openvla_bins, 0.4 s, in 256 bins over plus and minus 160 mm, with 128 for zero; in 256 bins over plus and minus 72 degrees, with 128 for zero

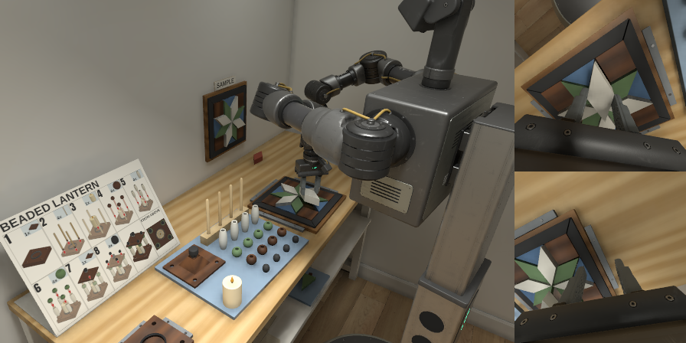R 218 -41 1516, -3 88 47, 69 -32 65, 50. L 190 69 1357, -2 88 47, -98 8 -20, 41. Base. Camera 779, 3 -88 -47

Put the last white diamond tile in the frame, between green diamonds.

128 128 128 128 128 128 115 128 138 135 128 128 128 3 128 128 128
